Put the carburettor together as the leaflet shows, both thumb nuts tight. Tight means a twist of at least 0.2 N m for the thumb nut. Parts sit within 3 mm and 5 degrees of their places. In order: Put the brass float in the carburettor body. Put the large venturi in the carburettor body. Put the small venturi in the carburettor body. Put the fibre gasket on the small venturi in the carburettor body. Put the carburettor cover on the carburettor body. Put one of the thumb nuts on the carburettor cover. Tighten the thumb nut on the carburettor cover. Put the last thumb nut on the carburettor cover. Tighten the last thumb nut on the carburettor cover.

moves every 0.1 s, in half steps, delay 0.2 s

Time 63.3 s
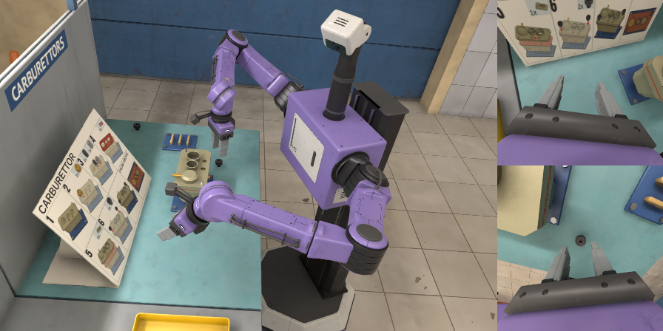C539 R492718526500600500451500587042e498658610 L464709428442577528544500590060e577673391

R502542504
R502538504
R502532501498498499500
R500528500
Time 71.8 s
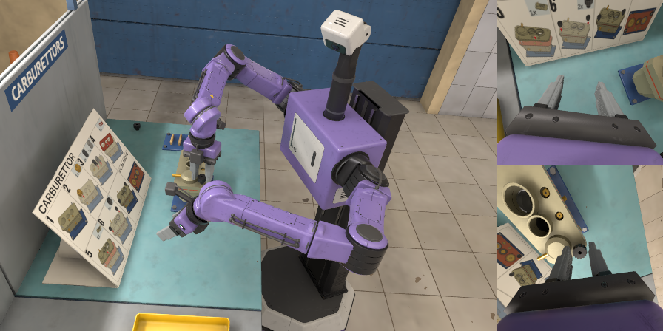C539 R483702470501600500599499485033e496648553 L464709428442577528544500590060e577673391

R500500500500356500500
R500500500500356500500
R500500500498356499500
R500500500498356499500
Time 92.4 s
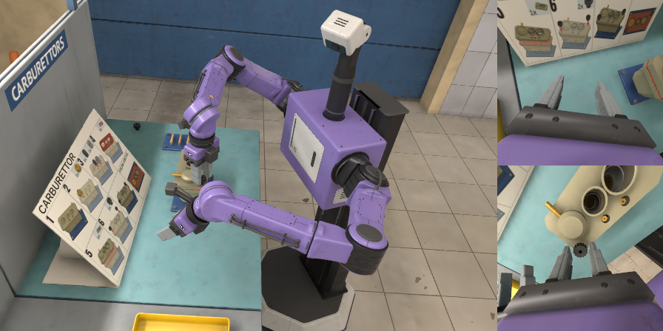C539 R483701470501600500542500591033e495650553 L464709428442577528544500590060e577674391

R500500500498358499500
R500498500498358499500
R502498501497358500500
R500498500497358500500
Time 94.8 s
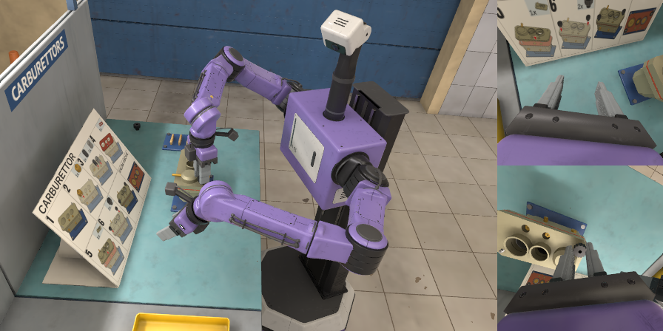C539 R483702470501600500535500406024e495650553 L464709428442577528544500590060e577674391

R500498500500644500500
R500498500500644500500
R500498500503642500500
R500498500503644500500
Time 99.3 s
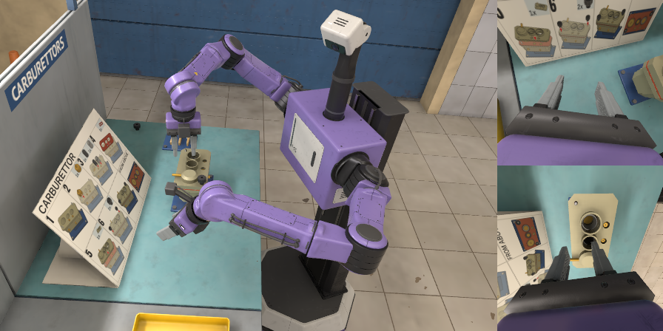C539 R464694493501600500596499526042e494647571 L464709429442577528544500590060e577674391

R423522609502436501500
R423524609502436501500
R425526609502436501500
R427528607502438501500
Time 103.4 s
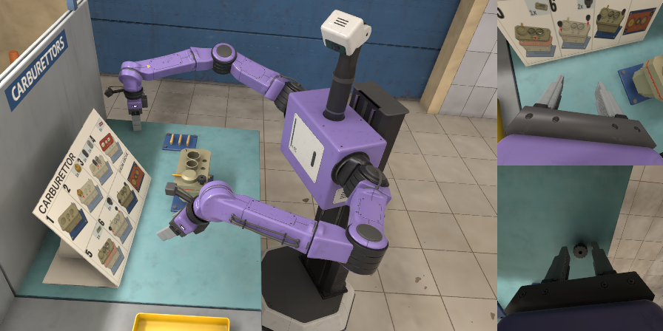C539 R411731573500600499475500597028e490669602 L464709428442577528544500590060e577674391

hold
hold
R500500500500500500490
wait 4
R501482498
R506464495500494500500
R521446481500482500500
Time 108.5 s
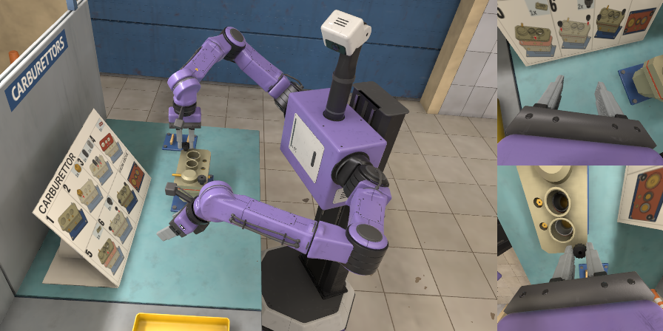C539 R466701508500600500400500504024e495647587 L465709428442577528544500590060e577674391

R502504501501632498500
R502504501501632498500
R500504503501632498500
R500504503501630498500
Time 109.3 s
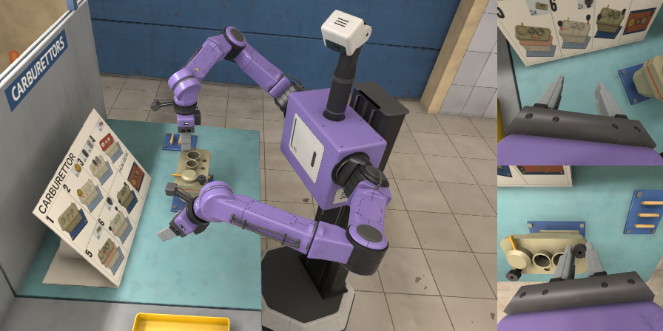C539 R466702508500600499501501600024e495647587 L465709428442577528544500590060e577674391

R500504503501632498500
R500504503501632498500
R500504503501630498500
R500504503501630498500e504492498
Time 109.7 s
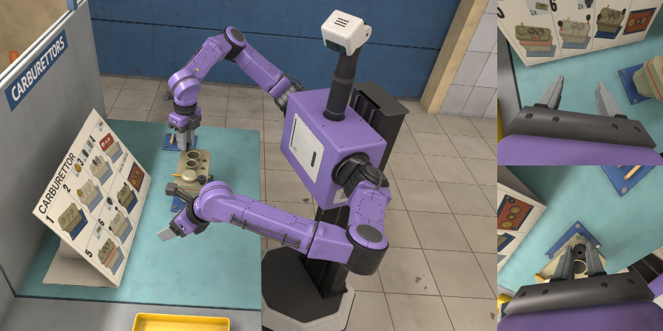C539 R466702508500600499571500570024e495647587 L465709428442577528544500590060e577674391

R500504503501630498500
R500504503501632498500
R500504503501628498500
R502504504501612498500
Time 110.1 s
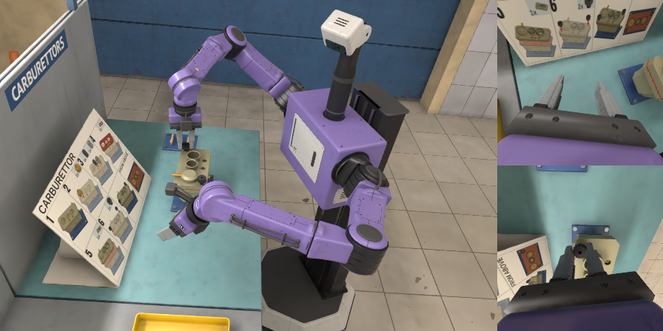C539 R466702508500600499600500501024e496646587 L465709428442577528544500590060e577673391

R502504504501588498500
R502504504501554498500
hold
hold
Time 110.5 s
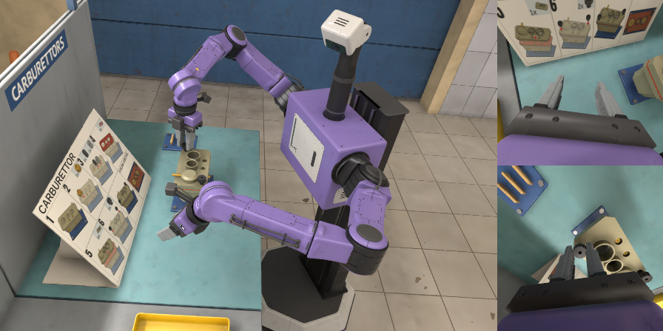C539 R466702508500600500581500442024e496645587 L464709428442577528544500590060e577673391

hold
R500500503500500500500
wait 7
R500500503500498500510
R500502503500486497509
R500504503500466497500
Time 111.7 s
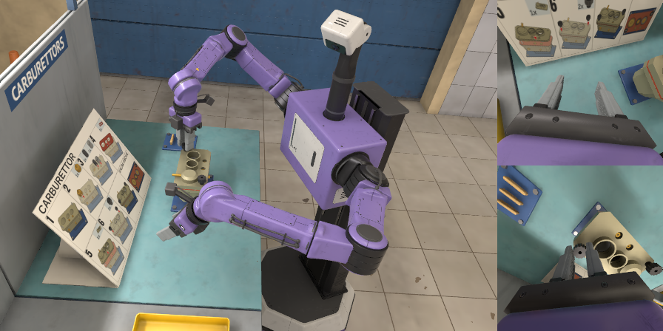C539 R466702508499600500577500437024e496645587 L464709428442577528544500590060e577673391

R502504501501426498500
R500502500500390500500
R501500498500366500500
R500500500500358500500
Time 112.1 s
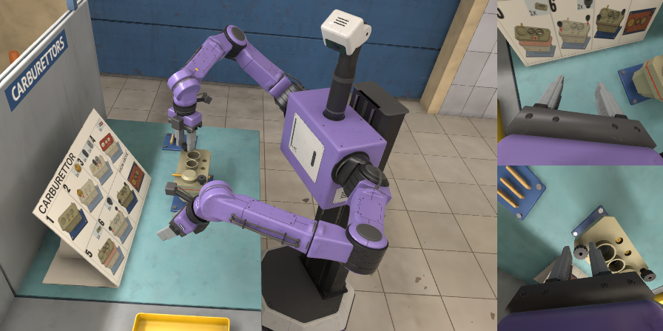C539 R466702508501600500591499459033e496646587 L464709429442577528544500590060e577673391

R502500501500356500500
R502500501500356500500
R500500500498356499500
R500500500498356499500
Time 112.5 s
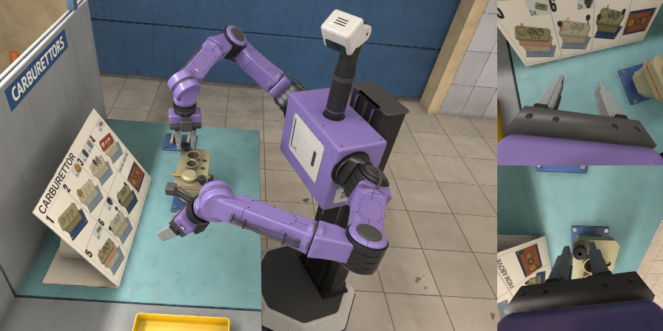C539 R466702508501600500591499541033e495646587 L464709429442577528544500590060e577673391

R500500500497356500500
R500500500499356502500
R500500500499356502500
R500500500500356500500
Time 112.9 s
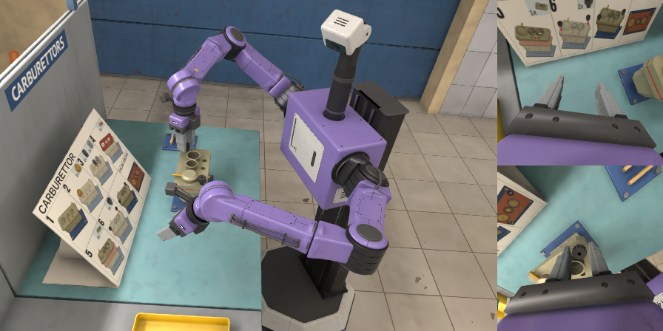C539 R466702508501600500528500596033e495647587 L464709428442577528544500590060e577673391

R500500500500358500500
R500500500498358499500
R500500500498356499500
R502500501498356499500
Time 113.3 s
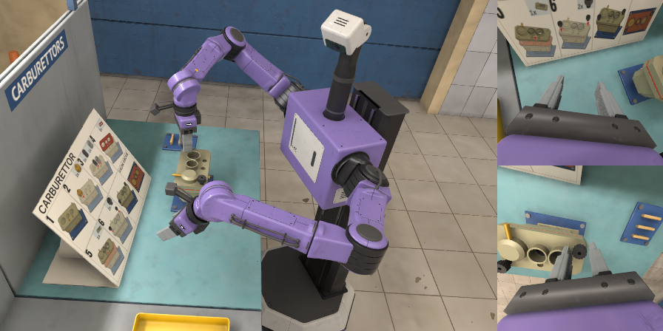C539 R466702508501600500446500584033e495647587 L464709428442577528544500590060e577673391

R502500501499356502500
R502500501499356502500
R500500500499356502500
R500500500500356500500
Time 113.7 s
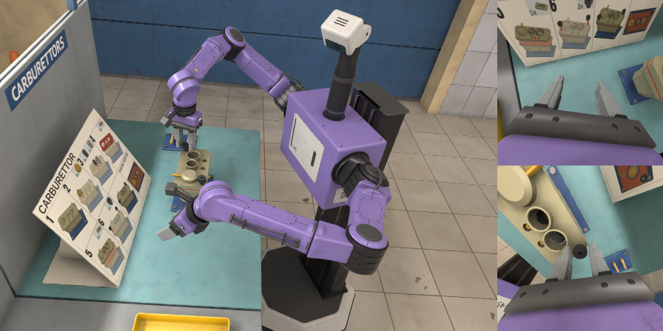C539 R466702508501600500401501514033e495647587 L464709428442577528544500590060e577673391

R500500500500356500500
R500500500500356500500
R500498500498356499500
R499498502498356499500
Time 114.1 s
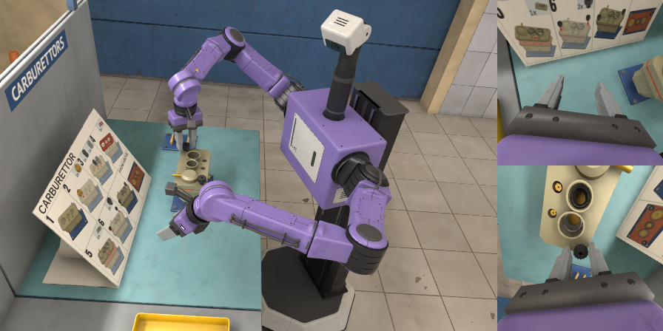C539 R466702508500600500425500434033e495647587 L464709428442577528544500590060e577673391

R499500502500356500500
R500500500500360500500
R500500500500382500500
R500500500500410500479
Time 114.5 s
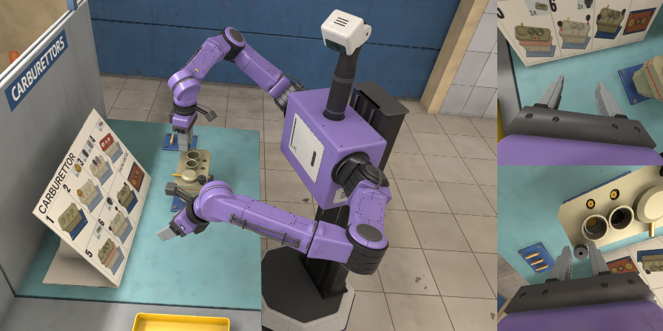C539 R466702508500600499502499400033e495648587 L464709429442577528544500590060e577673391

R500500500500456500500
R499500502500500500500
R499500502500558500500
R499500502502604501500
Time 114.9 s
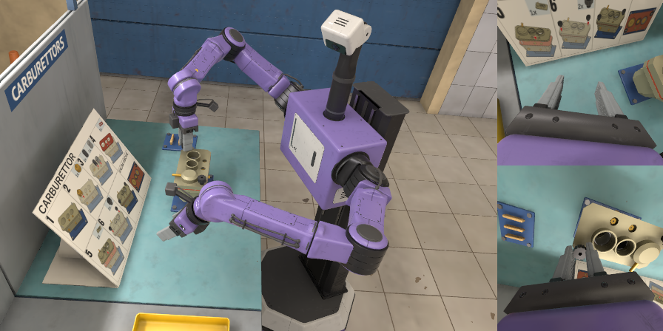C539 R466702508501600500548499412024e494648587 L465709428442577528544500590060e577673391

R499500502502634501500
R499500502500644500500
R499500502501646498500
R500500503501646498500
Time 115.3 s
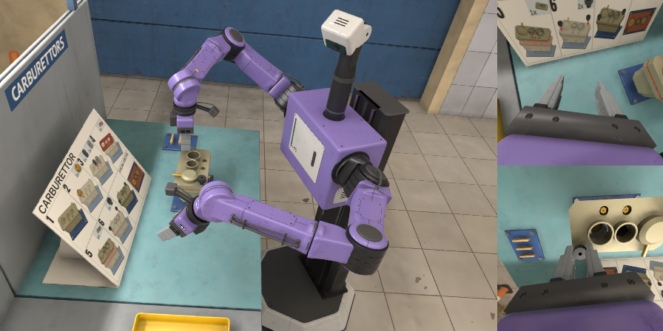C539 R466702508500600500492500400024e494648587 L465709428442577528544500590060e577673391

R500500503503646500500
R500500503503646500500
R500500503503646500500
R500500503501646498500
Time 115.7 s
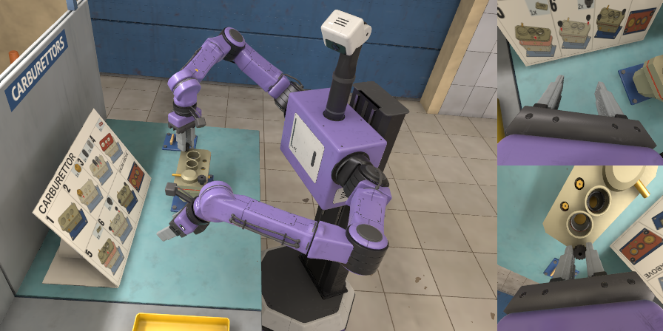C539 R466702508500600499419500442024e494648587 L464709428442577528544500590060e577673391

R500500503501646498500
R502500504501646498500
R502500504501646498500
R502500504501646498500
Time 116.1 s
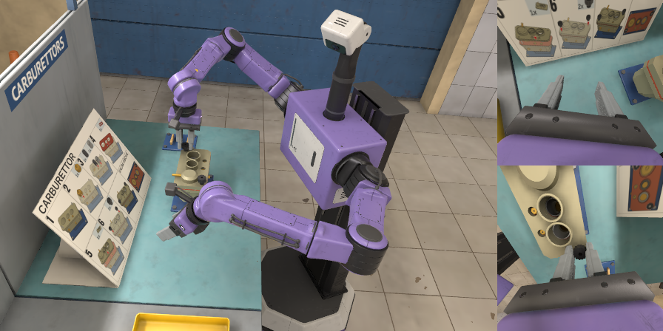C539 R466702508500600499403500524024e494648587 L464709428442577528544500590060e577673391

R502500504501646498500
R502500504501646498500
R502500504501646498500
R502500504501646498500e505492496
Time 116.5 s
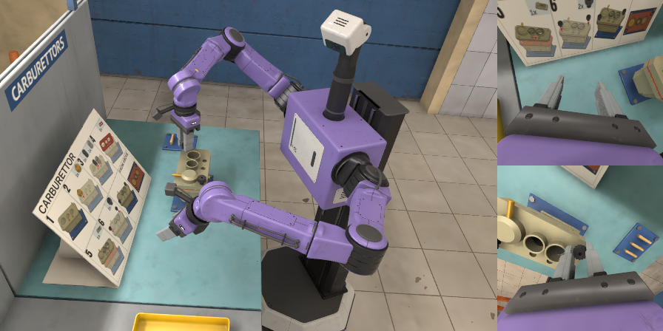C539 R466702508500600499456500590024e495647587 L464709428442577528544500590060e577673391

R503500502501646498500
R503500502501646498500
R503500502501646498500
R503500502501646498500
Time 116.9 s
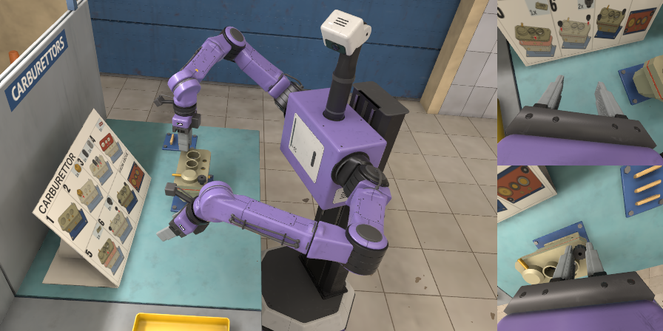C539 R466702508500600500540500592024e495646587 L464709428442577528544500590060e577673391

R502500501501644498500
R502500501501644498500
R502500501501644498500
R502500501501642498500
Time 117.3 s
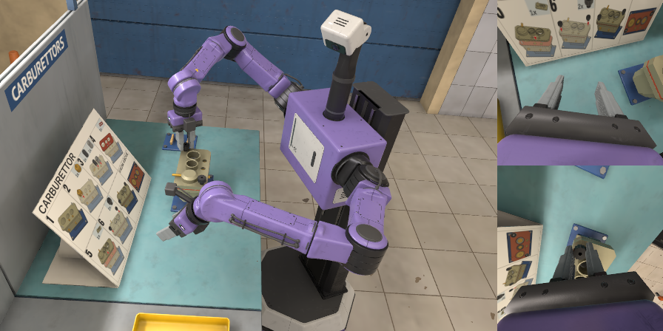C539 R466702508500600500596500529024e496646587 L464709428442577528544500590060e577673391

R502498501500620500500
R502498501500592500500
R500500500500556500500
hold
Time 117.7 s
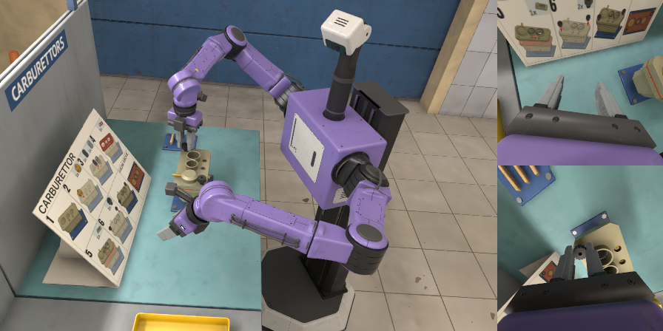C539 R466702508501600500588499452024e496646587 L464709428442577528544500590060e577673391

hold
hold
hold
R499500502500484500510
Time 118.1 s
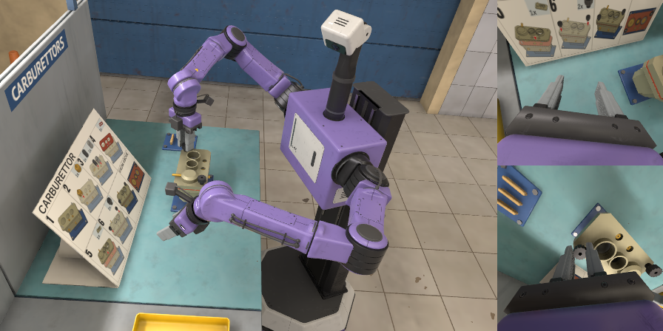C539 R466702508501600499578499438024e496646587 L464709428442577528544500590060e577673391

R499500502500464500509
R502500501500424500500
R503500500500390500500
R503500500500366500500
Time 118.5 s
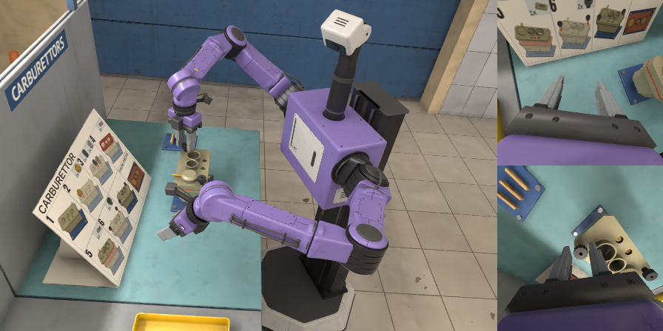C539 R466702508501600500588499453033e496646587 L464709428442577528544500590060e577673391

R500500500500358500500
R500500500499356502500
R500500500499356502500
R500500500499356502500
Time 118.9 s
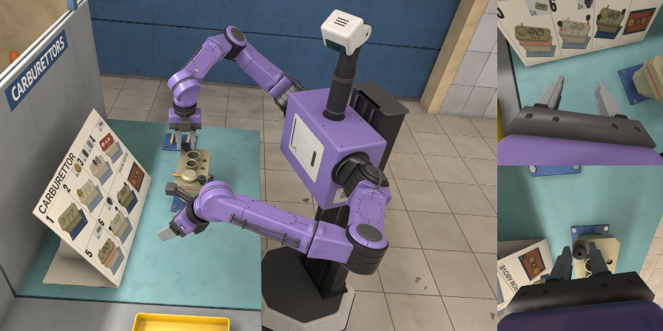C539 R466702508501600500594499533033e495646587 L464709428442577528544500590060e577673391

R499498502500358500500
R499498502500358500500
R500500500500356500500
R500500500498356499500
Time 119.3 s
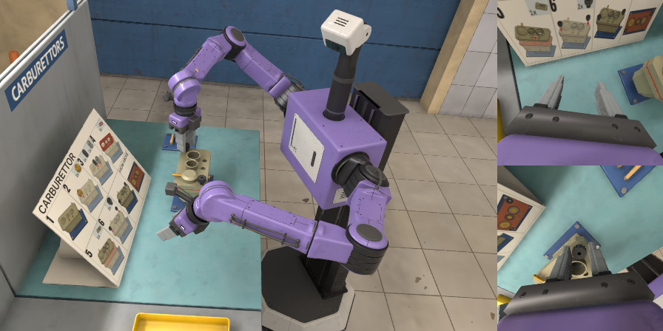C539 R466702508501600500537500593033e495647587 L464709428442577528544500590060e577673391

R500500500498356499500
R500500500498356499500
R500500500499356502500
R500500500499356502500
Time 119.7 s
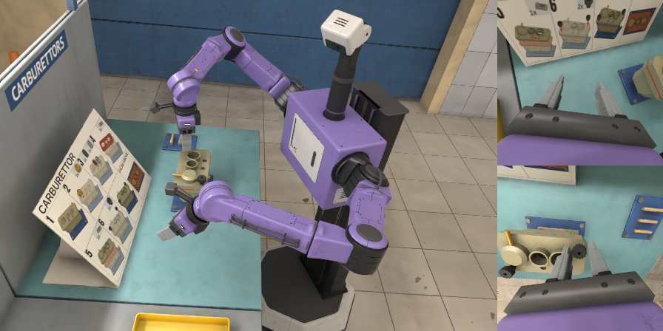C539 R466702508501600500454501589033e495647587 L464709428442577528544500590060e577673391

R502500501500358500500
R502500501500358500500
R500500500498356499500
R500500500498356499500
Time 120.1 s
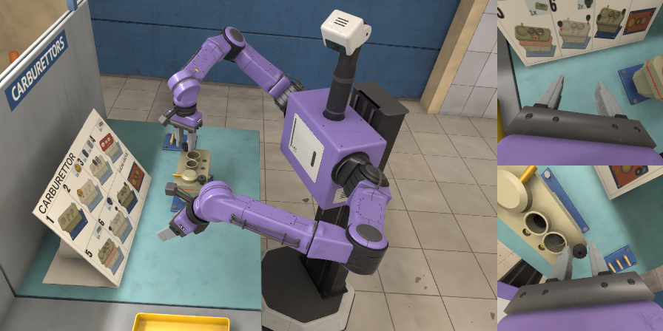C539 R466702508501600500403500523033e495647587 L464709428442577528544500590060e577673391

R500500500498356499500
R500500500500358500500
R500500500499356502500
R500500500500356500500
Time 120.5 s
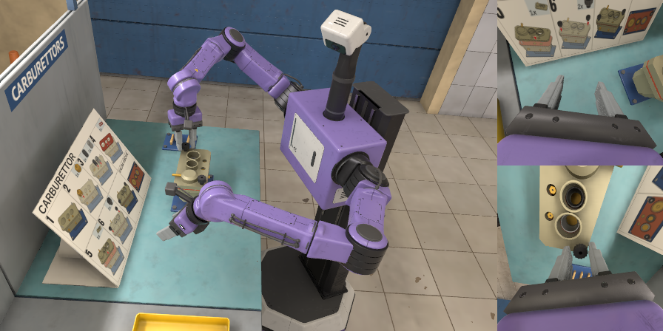C539 R466702508501600500419501441033e495647587 L464709428442577528544500590060e577673391

R500500500498356499500
R500500500500358500500
R500500500498362499500
R502500501500380500500
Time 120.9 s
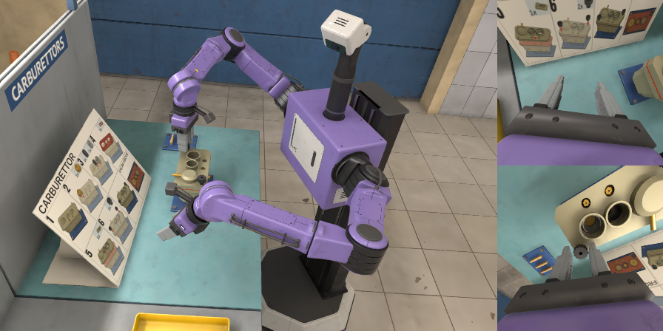C539 R466702508501600500492500400033e494648587 L464709428442577528544500590060e577673391

R502500501500410500480
R502500501500454500500
R500500500500500500500
R499500502500558500500
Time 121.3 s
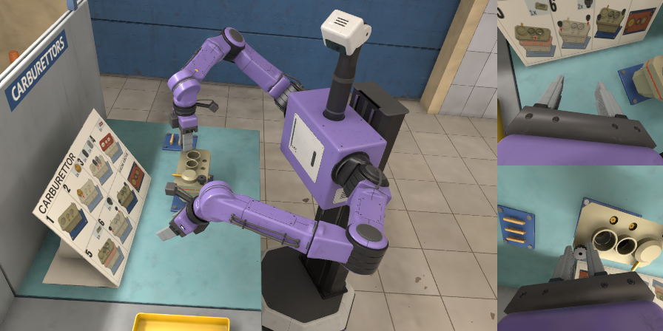C539 R466702508501600500549500413024e494648587 L465709428442577528544500590060e577673391

R499500502502604501500
R499500502502634501500
R499500502502644501500
R499500502500646500500
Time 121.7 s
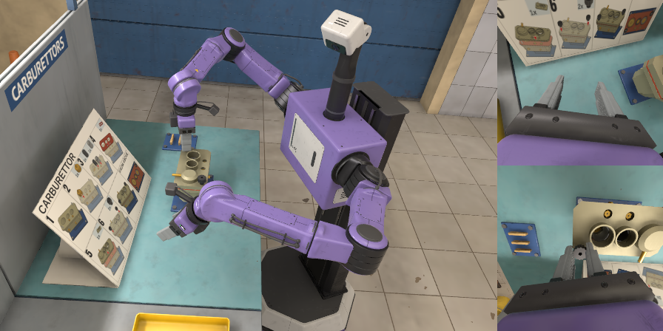C539 R466702508501600500503500400024e494648587 L465709428442577528544500590060e577673391

R499500502501646498500
R499500504501646498500
R499500504503646500500
R499500504503646500500
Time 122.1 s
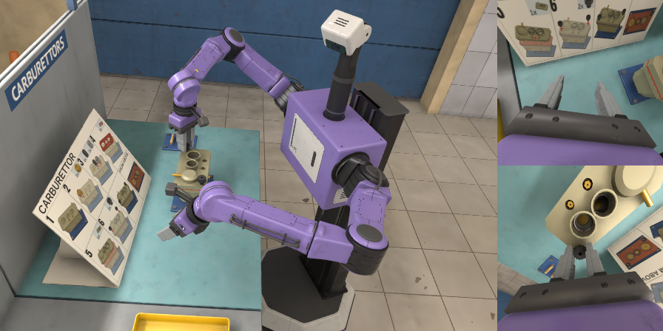C539 R466702508501600499426500433024e494648587 L465709428442577528544500590060e577673391

R499498504503646500500
R499498504503646500500
R502498504501646498500
R502498504501646498500
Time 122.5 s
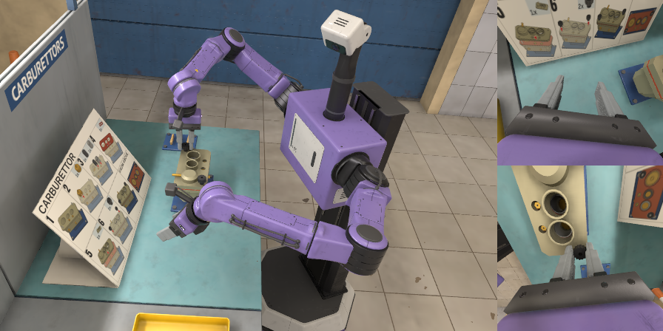C539 R466702507500600499401500513024e494648587 L464709428442577528544500590060e577673391

R502500504503646500500
R502500504503646500500
R502498504503646500500e505492496
R502498504503646500500
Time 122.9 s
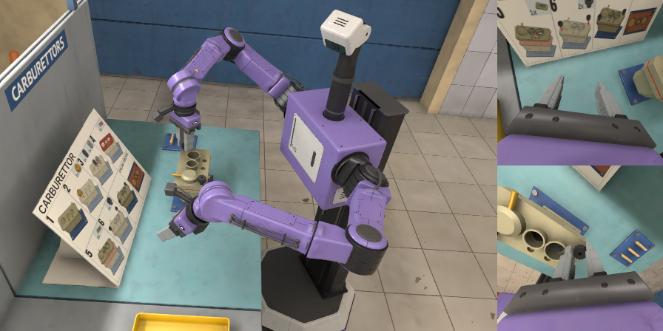C539 R466702508500600499446501584024e494648587 L464709428442577528544500590060e577673391

R502498504503646500500
R503500502503646500500
R503500502503646500500
R503498502503644500500
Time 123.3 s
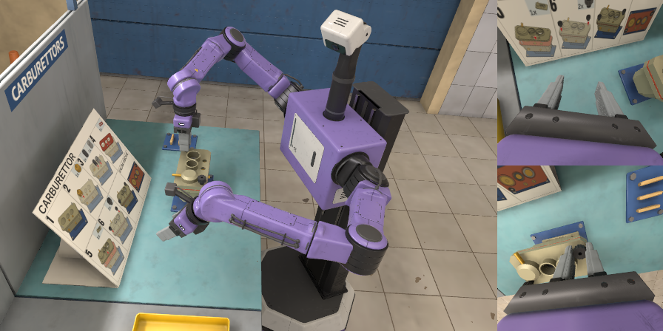C539 R466702508500600499529501596024e495647587 L464709428442577528544500590060e577673391

R503498502501644498500
R502498501501644498500
R502498501501646498500
R502498501501646498500
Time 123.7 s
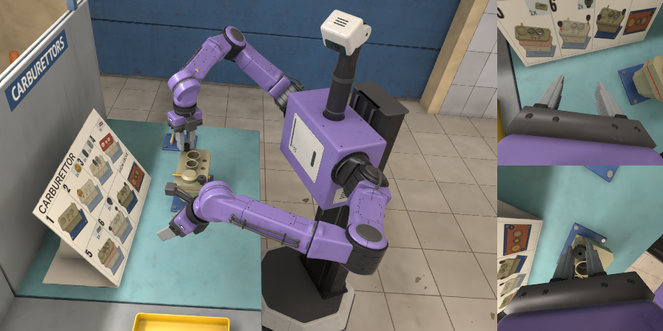C539 R466702508500600499592500540024e495647587 L464709428442577528544500590060e577673391

R502498501501642498500
R502498501501620498500
R502498501501592498500
R500500500502554501500
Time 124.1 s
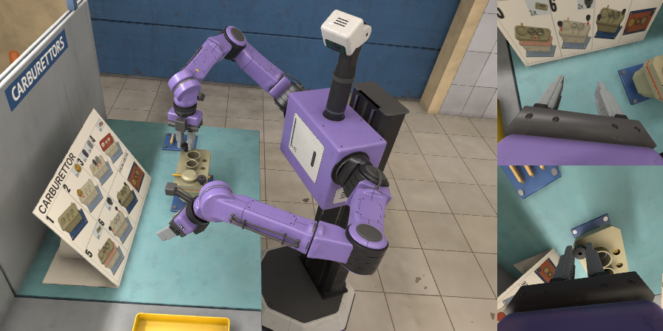C539 R466702508501600499591499459024e495646587 L464709428442577528544500590060e577673391

R500500500500526500500
hold
hold
hold
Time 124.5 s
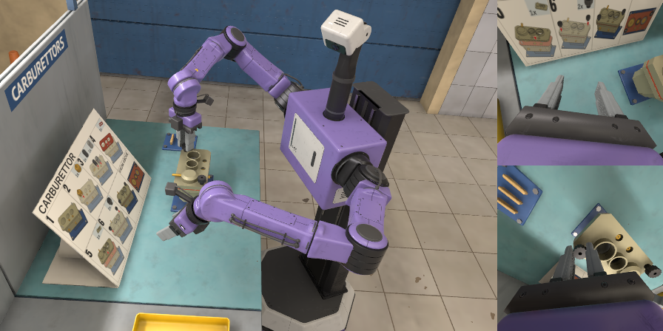C539 R466702508501600499579499438024e495646587 L464709428442577528544500590060e577673391

R499500502500484500510
R499500502500464500509
R502500501500424500500
R503500500500390500500
